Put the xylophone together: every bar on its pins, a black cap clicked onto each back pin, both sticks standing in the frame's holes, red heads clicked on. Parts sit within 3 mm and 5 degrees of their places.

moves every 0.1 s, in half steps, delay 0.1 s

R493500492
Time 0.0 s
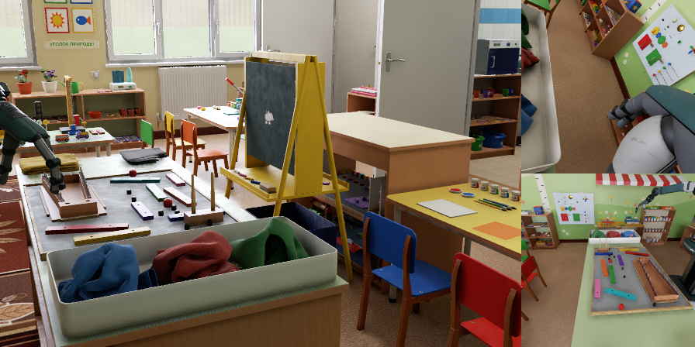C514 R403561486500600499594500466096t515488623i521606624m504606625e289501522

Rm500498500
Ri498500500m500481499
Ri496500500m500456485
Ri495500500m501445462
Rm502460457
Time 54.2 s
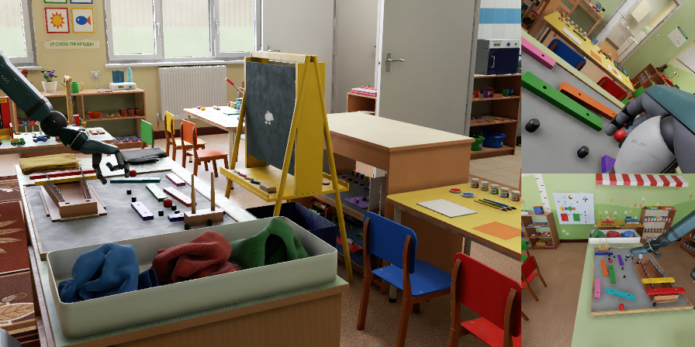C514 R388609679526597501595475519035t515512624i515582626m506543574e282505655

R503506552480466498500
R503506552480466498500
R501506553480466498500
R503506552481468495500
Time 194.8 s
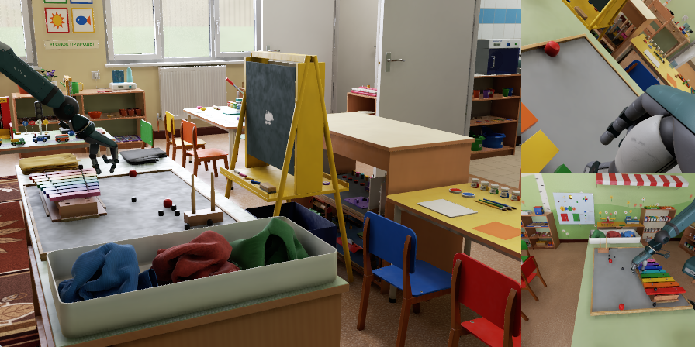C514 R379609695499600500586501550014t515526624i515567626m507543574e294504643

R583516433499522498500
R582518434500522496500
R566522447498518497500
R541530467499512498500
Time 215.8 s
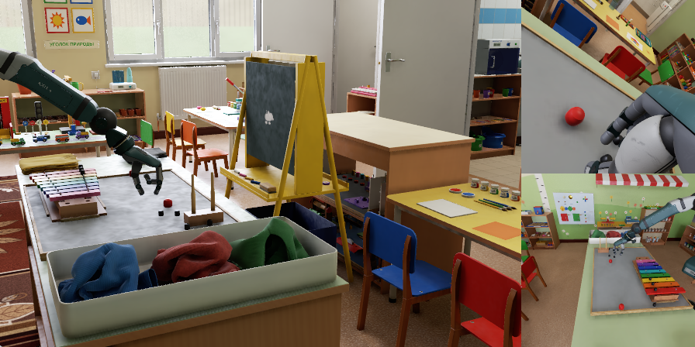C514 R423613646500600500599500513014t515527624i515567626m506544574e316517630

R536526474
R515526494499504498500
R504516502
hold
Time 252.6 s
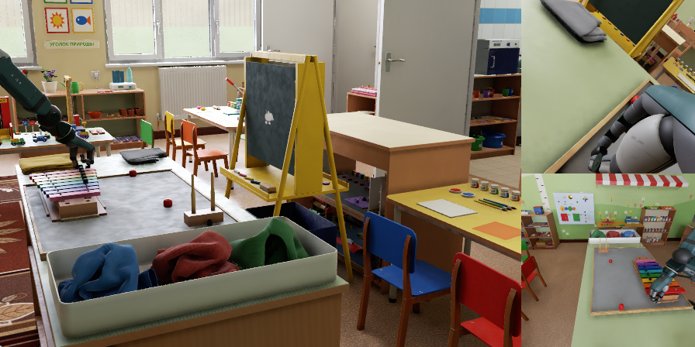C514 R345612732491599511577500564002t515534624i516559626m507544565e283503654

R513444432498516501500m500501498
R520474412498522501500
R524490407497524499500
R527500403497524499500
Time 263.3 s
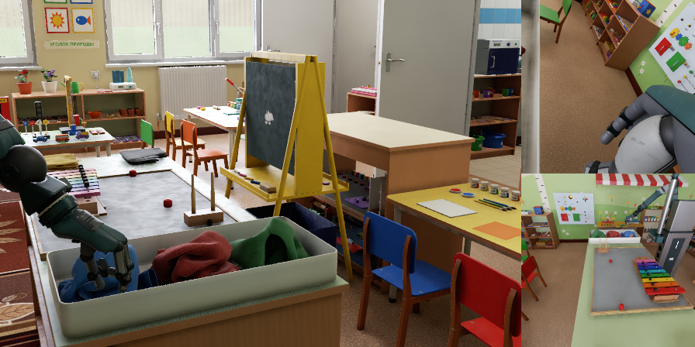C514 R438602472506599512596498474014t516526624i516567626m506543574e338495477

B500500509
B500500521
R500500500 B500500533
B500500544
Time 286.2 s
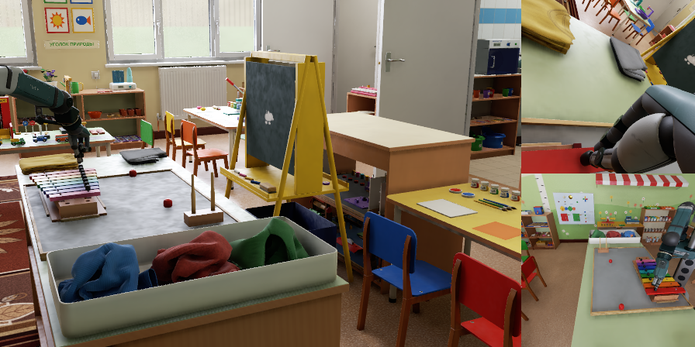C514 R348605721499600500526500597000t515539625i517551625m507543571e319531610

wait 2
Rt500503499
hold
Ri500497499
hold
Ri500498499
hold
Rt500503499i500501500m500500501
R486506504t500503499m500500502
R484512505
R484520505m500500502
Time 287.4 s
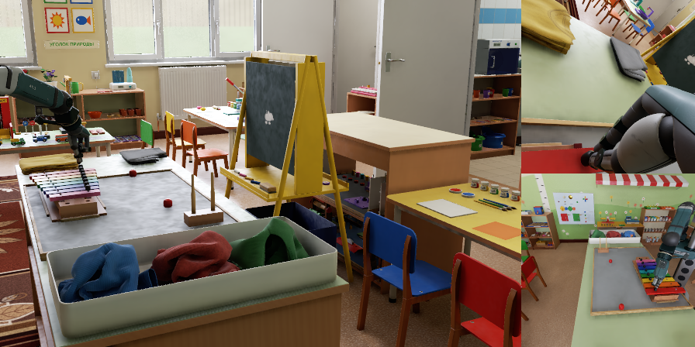C514 R348606721499600500526500597000t515538625i517550625m507543572e319531610

R484524505
R485526502
R485530502
Rt501507499i501497499m500500499
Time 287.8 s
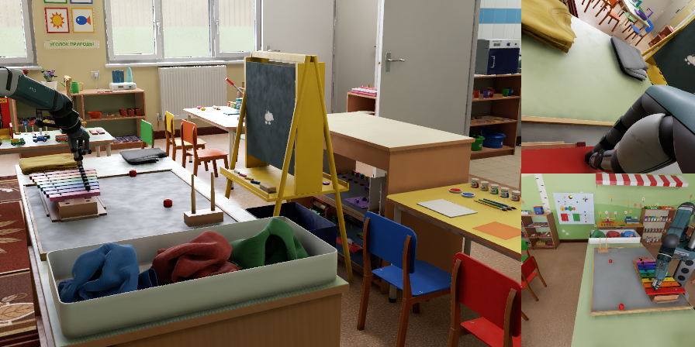C514 R347607721499600502526499597000t514538625i517549625m507543574e319531611

Rm500500498
Ri500496499
hold
R486522504
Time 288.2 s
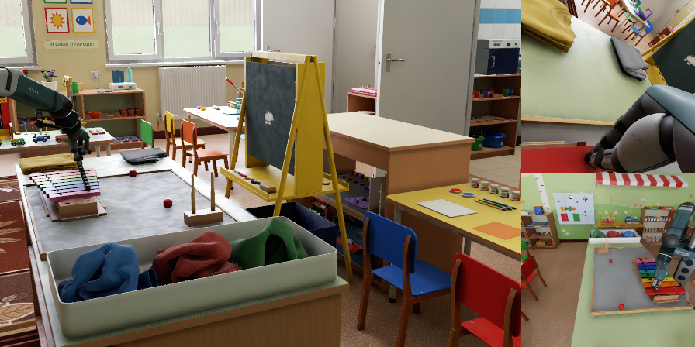C514 R347607721499600502526499597000t514538626i517550625m507543572e319531611

R487504501m500500499
R490490494497502499500
R498486476499504498500
R505488460499506498500i501498499
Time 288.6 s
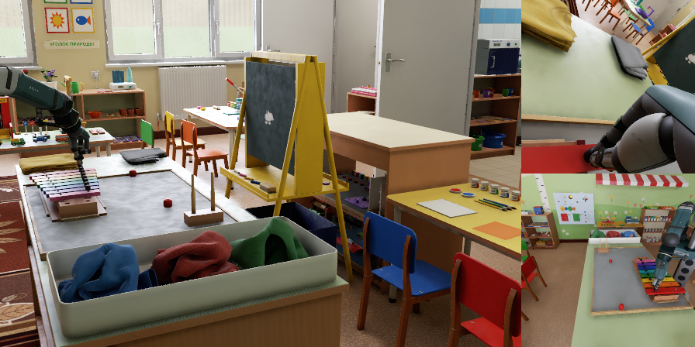C514 R348606719499600500527500596000t515540625i517551625m507543571e319529608

R504494459499506498500
R498500473
R493502488i500496499
R489502497499502498500
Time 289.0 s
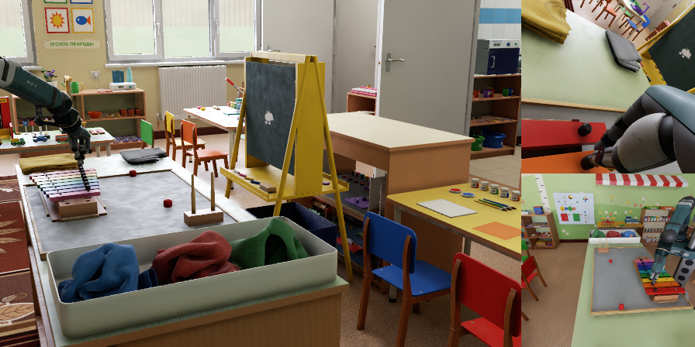C514 R351605712499600501529500596000t515541625i517552626m507543571e320523604

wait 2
Ri501497499
Rm500500501
Rt501503498
Rt501502499i500499500
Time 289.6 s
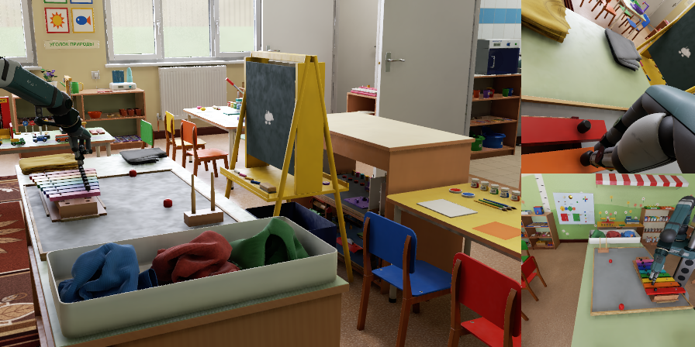C514 R351605712499600500529500596000t515540625i517551625m507543571e320523604

Ri500501500m500500502
Ri500501500
Rt500504499i500499500
Rt500503499i500501500
R484504505t500504499i499500500
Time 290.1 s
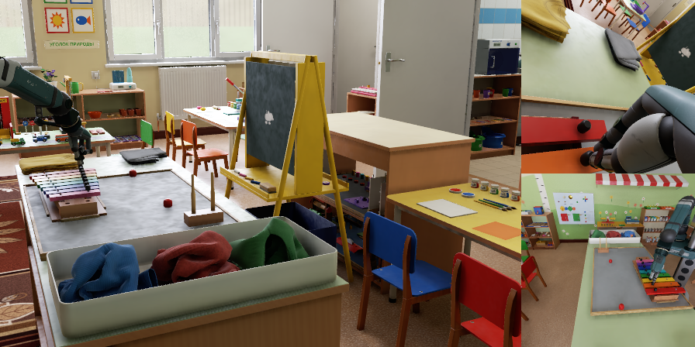C514 R351605712499600500529500596000t515540625i517552626m507543573e320523604

R484508505t500505498i500497499m500500499
R484516505t501504499m500500498
R484522505t501504499
R486526504m500500498
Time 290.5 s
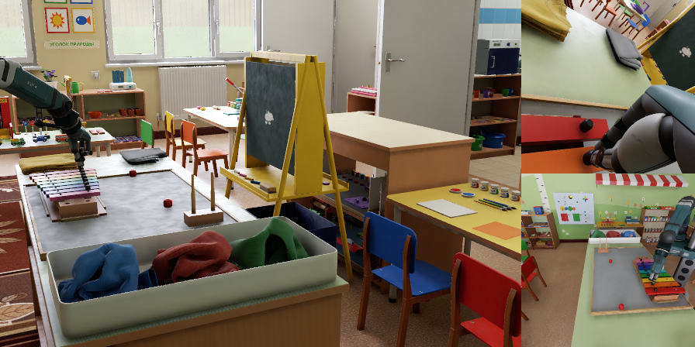C514 R351607712499600500529500596000t514540625i517552626m507543572e320524604

R485528502
R486530504
hold
Rt501505499i501496499
hold
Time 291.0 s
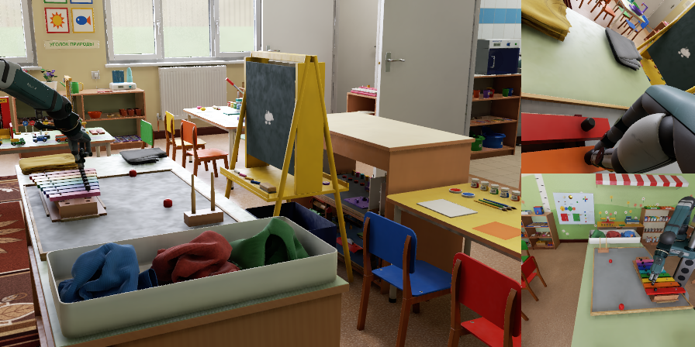C514 R351607712499600501529499596000t514541625i517552626m507543571e320524605

hold
R485514502
R487496501
R492488486497504499500
R501486467499506498500t501504499i500496499
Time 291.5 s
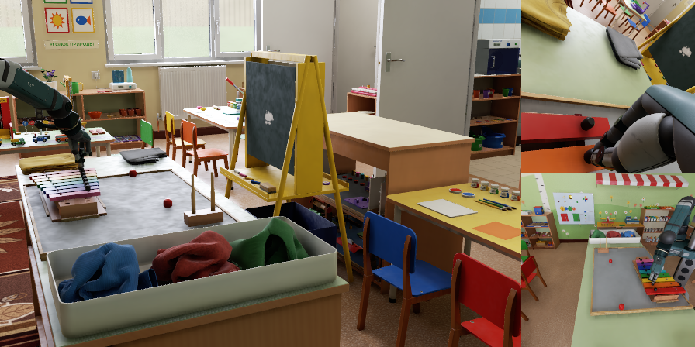C514 R352606710499600500530500595000t514541625i517552626m507543571e320522603

R504490459501506497500t501504499
R500498465499506498500
R495502480m500500501
hold
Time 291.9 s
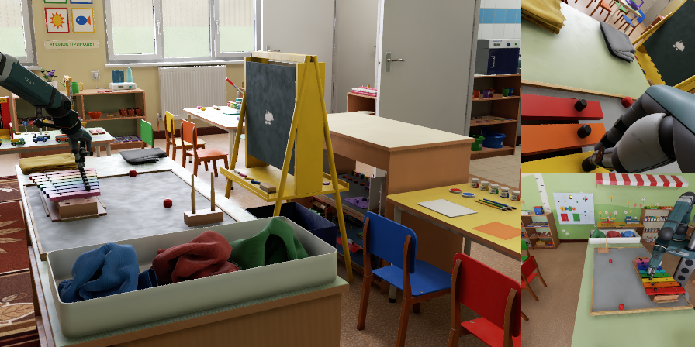C514 R355605703499600501533500594000t514541625i517552626m507543571e320517598

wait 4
Rt501504499i501497499
R485502506
Rt501503498i501498499
Rt501502499i500501500m500500501
Rm500500502
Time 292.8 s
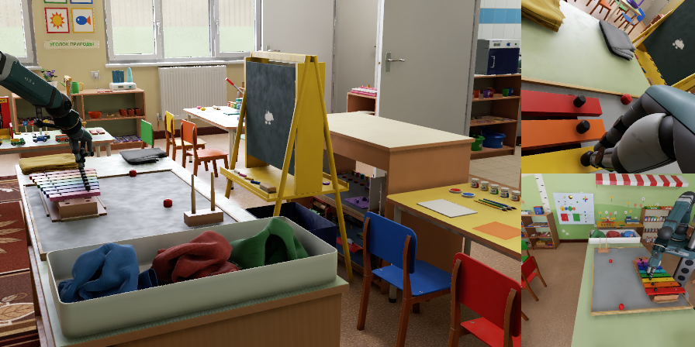C514 R355605702499600500533500594000t515539625i517550625m507543572e320517598

hold
Rt500503499
hold
Rm500500501
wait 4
R484504505
R484510505
R484518505
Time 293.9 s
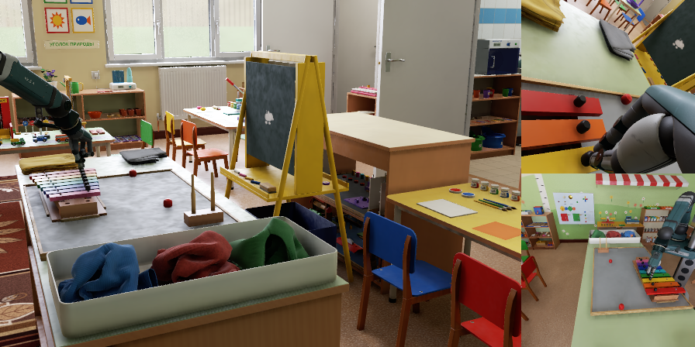C514 R355605702499600500533500594000t514539625i517550625m507543574e320517598

R484524505
R484526505
R485528502t501506499i501497499m500500499
R486528504i500497499m500500498
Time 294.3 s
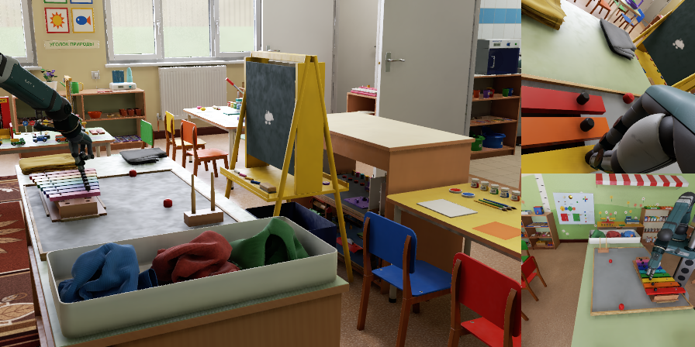C514 R355607702499600501533499594000t514538625i518549625m507543574e321518599

Rm500500497
hold
Ri500498499
R485522502t501508498i500496499m500500499
R487506501
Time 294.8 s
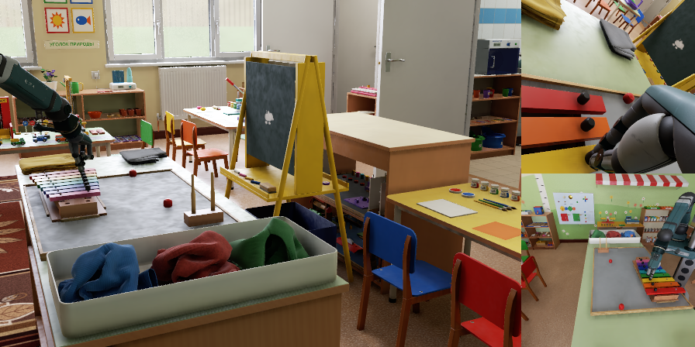C514 R355607702499600501533499594000t514538625i517549625m507543571e321518599

R489490497
R496486481499504498500
R501486462499506498500i500498499
R502492460499506498500
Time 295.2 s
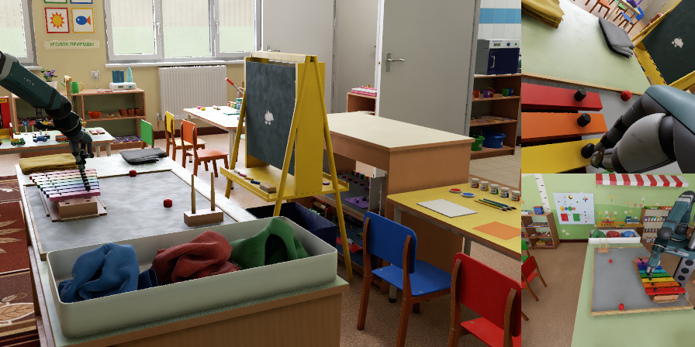C514 R356605698499600501535500594000t514540625i517551625m507543570e320515595

R501498469499506498500i500497499
R495502487
hold
Rt501504499i501495499
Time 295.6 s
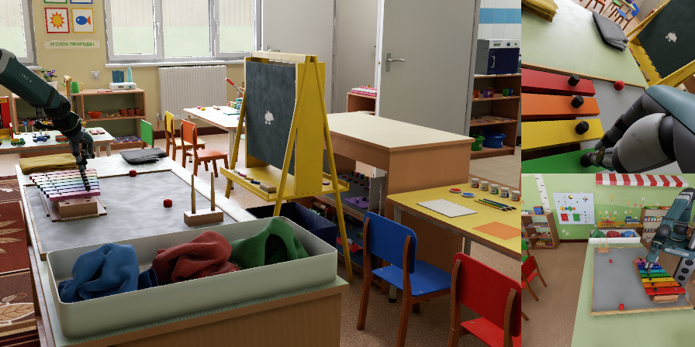C514 R358604693499600501537500593000t514541625i516552626m507543570e321512592

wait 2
Rt501504499i500498499
Rt501503499i500499500m500500501
Rt501502499i500501500m500500502
Ri500501500m500500503
Rt501504499i500499500
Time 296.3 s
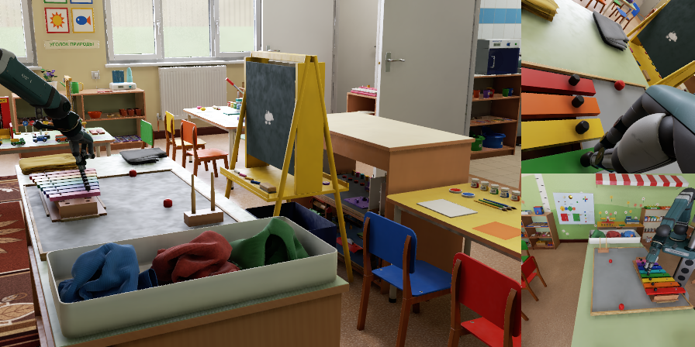C514 R358605693499600500537500593000t514539625i517550625m507543572e321512592

Rt501503499i500501500
Ri501500500
R486506504t501505499i501497499m500500499
R486510504t501504499m500500498
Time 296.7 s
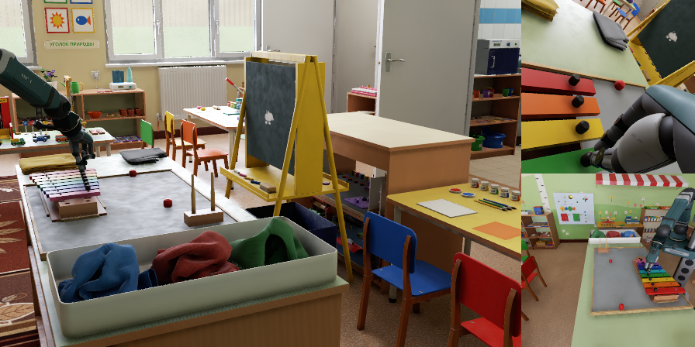C514 R359605693499600500537500593000t514540625i517552626m507543573e321512592

R484518505m500500498
R484522505m500500498
R484526505
R484528505
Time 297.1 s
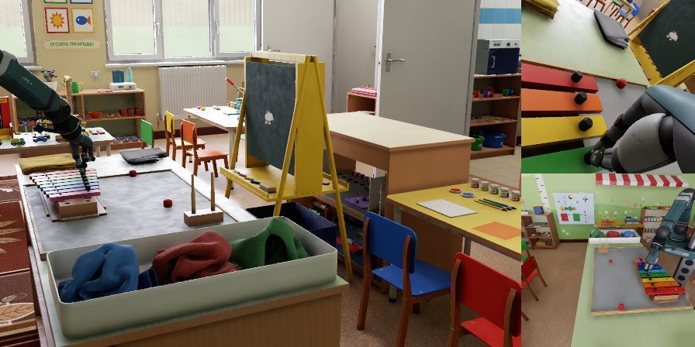C514 R359607693499600501537499593000t514541625i517552626m507543571e321513593

R484528505t501504499
Ri500497499
Rt501505499
Ri500497499
R485524502
R485510502
R487492498
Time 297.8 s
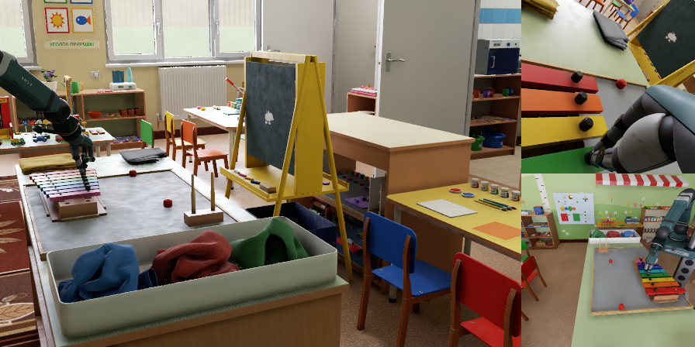C514 R358607693499600502537499593000t514541625i517552626m507543571e321513593

R494486482497504499500
R502486464499506498500
R503492461499508498500
R501500469499506498500
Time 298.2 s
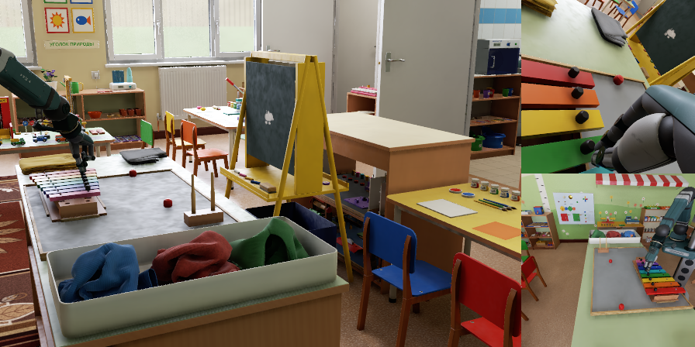C514 R360605687499600501539500592000t514541625i517552626m507543571e321509588

R495502487499504498500
R490502499
hold
hold
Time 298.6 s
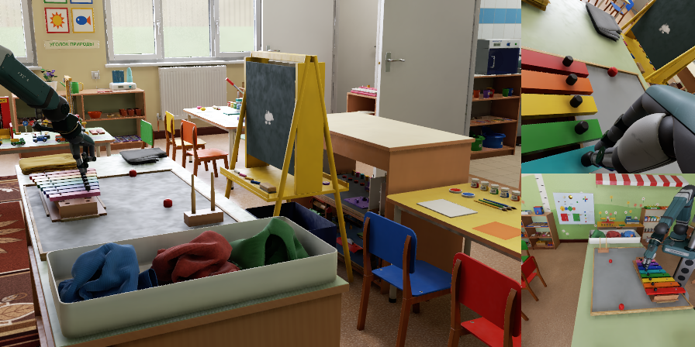C514 R362605684499600500540500591000t514541625i517552626m507543571e321508586

R487506505
R486510504
R484518505t501504499
R484524505
R485526506
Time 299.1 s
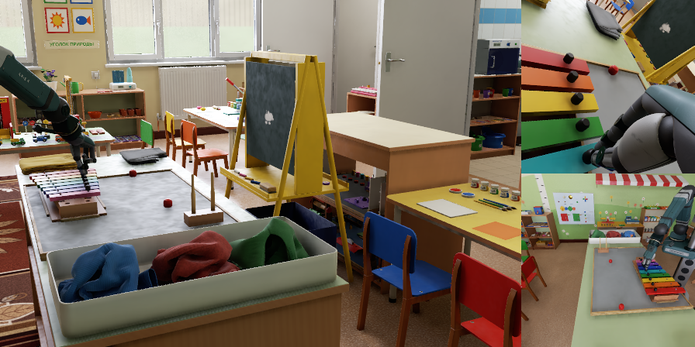C514 R362607683499600501540500591000t514541625i517552626m507543571e321509587

R484528505
R484530505i501494498
hold
hold
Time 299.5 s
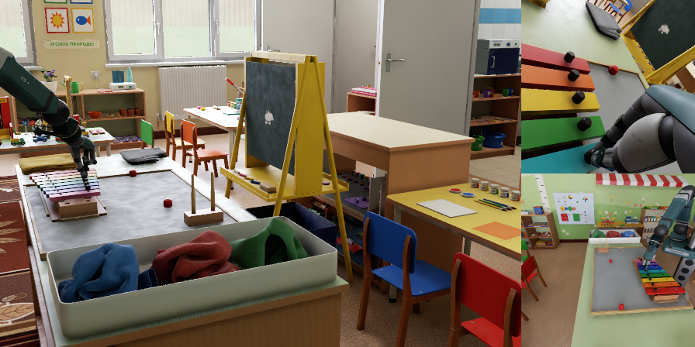C514 R362607684500600502541498591000t514541625i517551625m507543571e321509587

R485508502496502500500
R487490498
R494486482497504499500
R502486464499508498500i500496499
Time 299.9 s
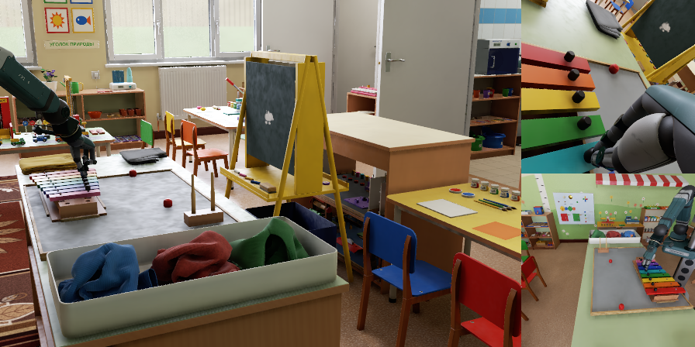C514 R363606683499600500541500591000t514541625i517551626m507543571e321508585

R503494461499508498500
R500500472499506498500
R493502488499504498500i501496499
hold
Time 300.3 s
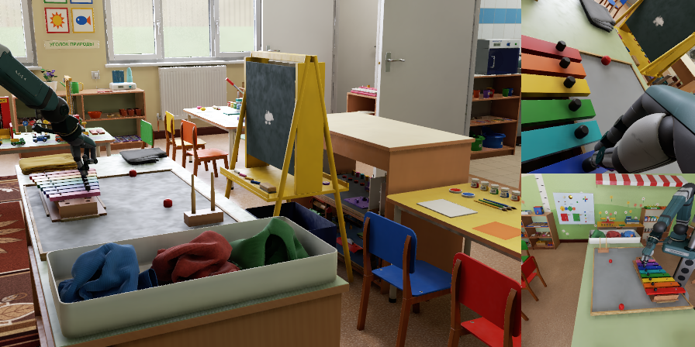C514 R366605674499600500545500589000t514541625i517552626m507543571e321505581

hold
Rm500500501
hold
R485502506
Rt501504499i500497499
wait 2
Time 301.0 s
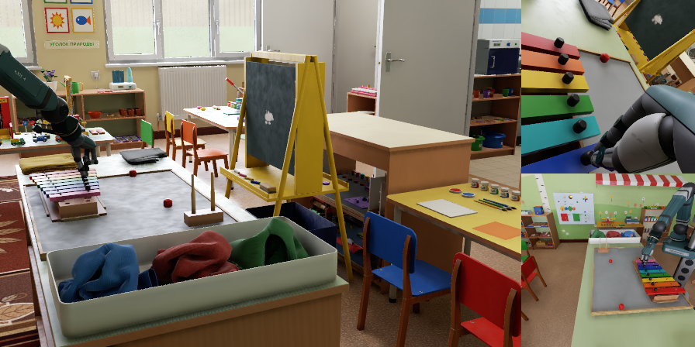C514 R366605674499600500545500589000t514540625i517551625m507543571e321505581

Rt501503499i500499500
Rm500500501
hold
Rt501503499i501497499
R485504506m500500499
R485506506t501504499
R485512506
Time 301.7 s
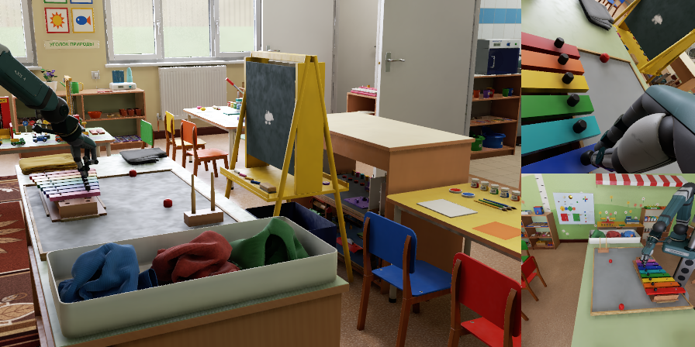C514 R366605674499600500545500589000t514541625i517552626m507543572e321505581

R483520507m500500499
R483526507
R485526506
R484530505i500497499
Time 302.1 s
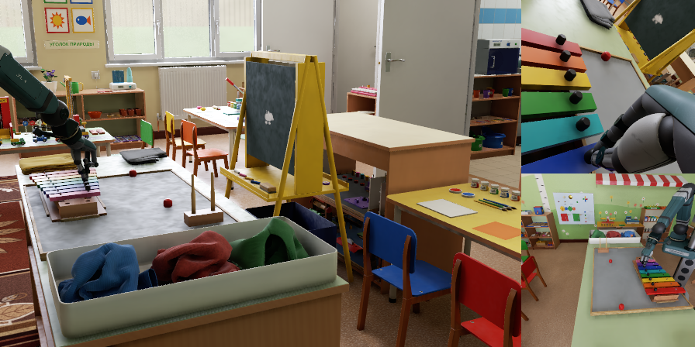C514 R366607674499600501545499589000t514541625i517552626m507543571e321506582

hold
hold
Rt502505499i501494498
hold
R484520505
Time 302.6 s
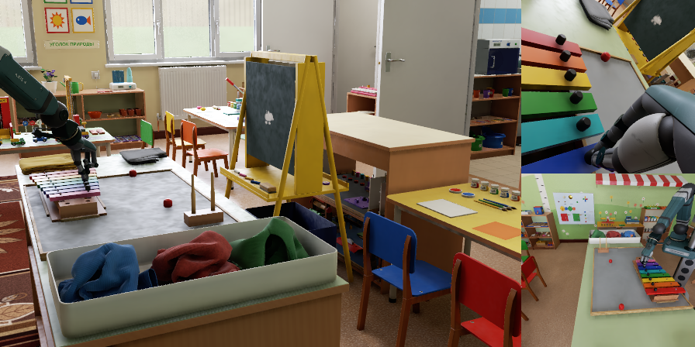C514 R366607674500600502545499589000t513541625i517551625m507543571e321506582

R485502502
R488488495496502500500
R498486476497506499500i500496499
R503488461499508498500
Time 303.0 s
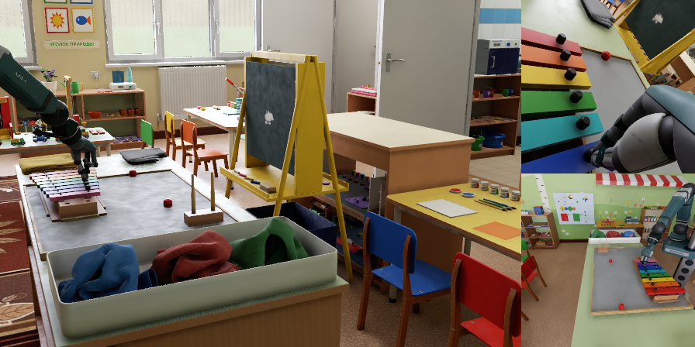C514 R366606673499600500546501589000t514541625i517551626m507543571e321504579

R504496463499508498500
R499500478499506498500t501504499i500496499
R493502492
Rm500500501
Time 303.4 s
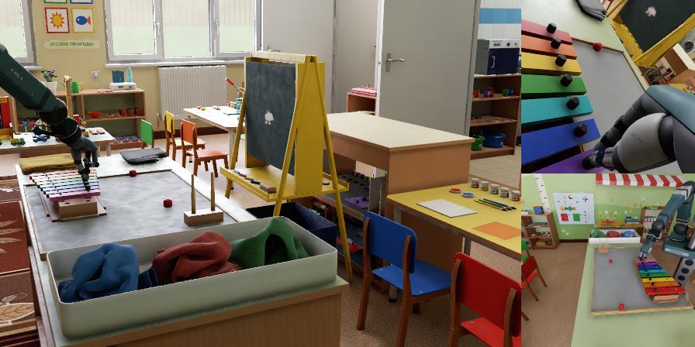C514 R369605665499600500549500587000t514541625i517552626m507543571e320502575

hold
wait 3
R484502509t501503498i500498499
hold
Rt501503499i500499500m500500501
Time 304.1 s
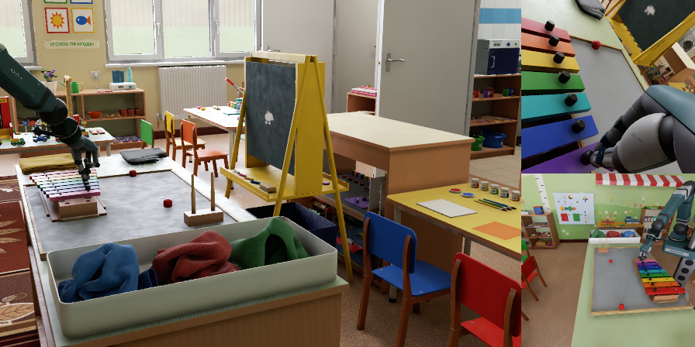C514 R370605665499600500549500587000t514540625i517550625m507543572e320502575

Rt501503499i500502500
R486502508i500501500m500500502
hold
Ri500501500
hold
hold
Rt501503499
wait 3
R484506509
R484510509
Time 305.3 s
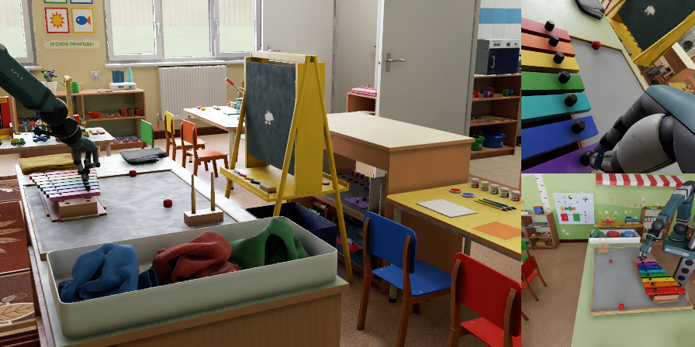C514 R370605665499600500549500587000t514538625i517549625m507543574e320502575

R484518509
R485524506
R485526506
R484528505t501504499
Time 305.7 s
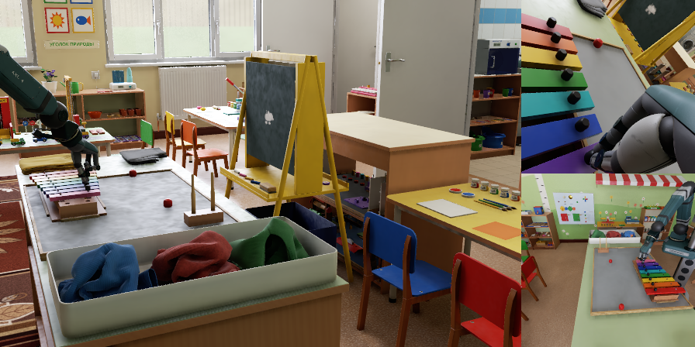C514 R370607665499600501549500587000t514538625i517549625m507543574e321503577

Rt501506499i500498499m500500499
Rm500500498
Rt502507499m500500497
Ri501498499
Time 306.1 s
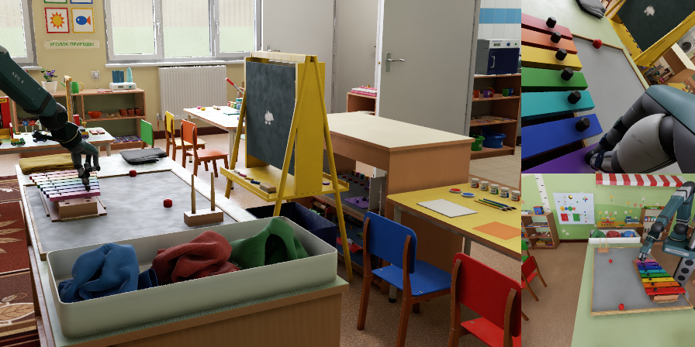C514 R370608665500600501550499587000t513538625i517549625m507543572e321503577

R484522505
R486506504
R487490501497502499500
R494486482497506499500
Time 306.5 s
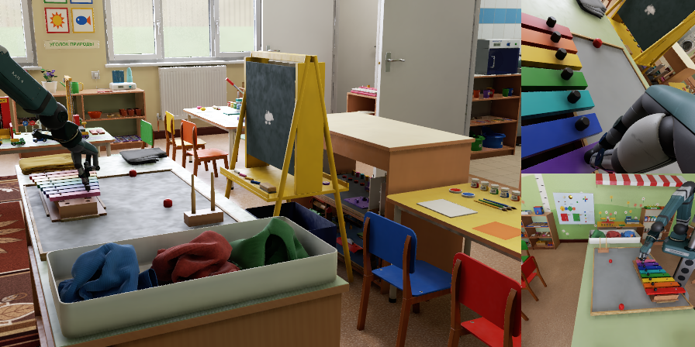C514 R370607664499600500550500587000t514539625i518549625m507543571e321503576

R503486466499510498500t501504499i499502501
R504494463499510498500m500500501
R501498474499508498500m500500502
R494502490t501505499i500499500m500500503
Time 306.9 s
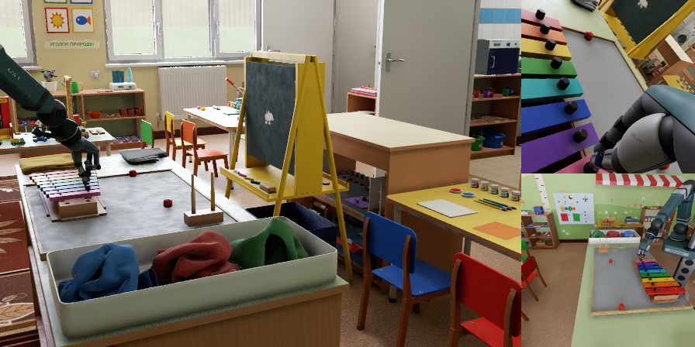C514 R373605657499600500554500584000t514539625i517551625m507543572e320500571

Rt501506498i500498499m500500501
R488502507i500497499
Rm500500499
Rm500500498
hold
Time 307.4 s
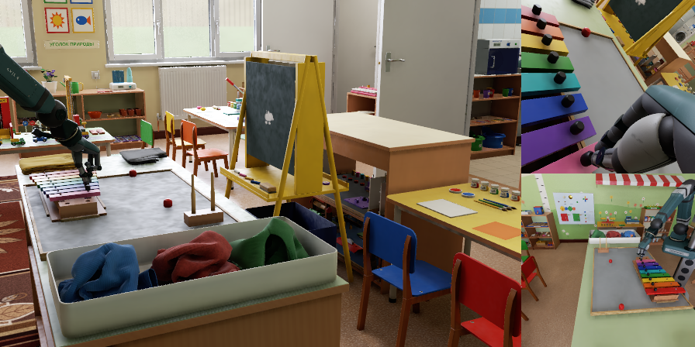C514 R373605656499600500555500584000t514541624i516552626m507543572e320500570

R486504508i501496499
R486508508
R486514508m500500499
R486522508
R483524507i500497499
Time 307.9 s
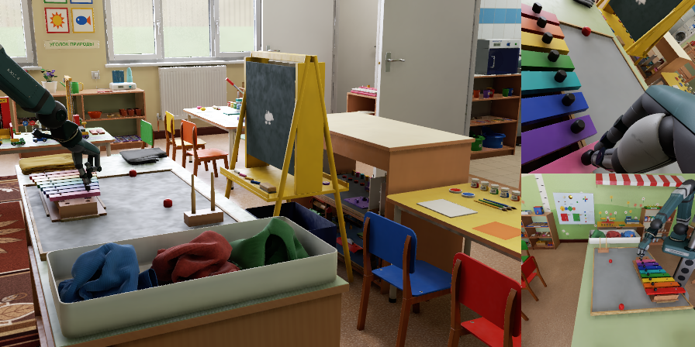C514 R373606656499600500555500584000t514541624i517551626m507543570e320501571

R483526507
R483528507
R485528506t502504499m500500501
Ri500499500
